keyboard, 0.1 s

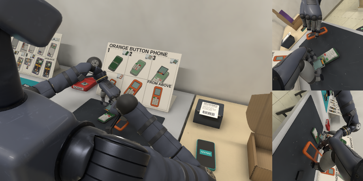R -23 518 725, 40 79 46, -75 0 66, 27, tips 15 17 124, 16 74 125, 6 45 63, -10 43 56, -22 41 51. L -104 548 847, 0 100 0, -83 0 56, 17, tips 17 -24 107, 17 -68 109, 6 -44 65, -10 -41 58, -22 -41 52. Base. Camera 575, 2 47 89, 100 -4 0

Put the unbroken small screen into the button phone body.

R> x15 L> d3 f5 s3 e1 x15
